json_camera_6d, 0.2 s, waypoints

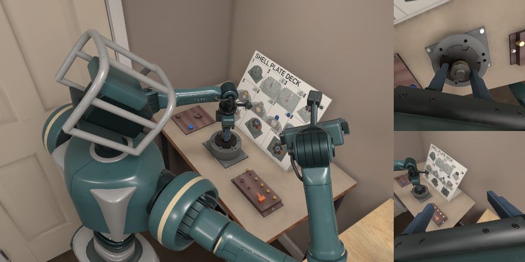R 276 -7 787, 33 -19 93, 91 -19 -36, 110. L 120 11 1365, 1 73 68, 1 68 -73, 45. Base. Camera 1037, -1 -73 -68
{"right": {"position": [0.276, -0.007, 0.787], "rotation": [-0.247, -0.963, -0.110, 0.912, -0.192, -0.364], "gripper": 0.110}, "left": {"position": [0.120, 0.011, 1.365], "rotation": [1.000, -0.012, 0.001, 0.009, 0.679, -0.734], "gripper": 0.045}, "base": [0.000, 0.000, 0.000]}

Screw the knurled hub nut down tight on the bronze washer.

{"right": {"position": [0.276, -0.007, 0.787], "rotation": [-0.247, -0.963, -0.109, 0.912, -0.192, -0.364], "gripper": 0.110}, "left": {"position": [0.120, 0.012, 1.365], "rotation": [0.883, -0.325, 0.339, 0.469, 0.597, -0.651], "gripper": 0.045}, "base": [0.000, 0.000, 0.000]}
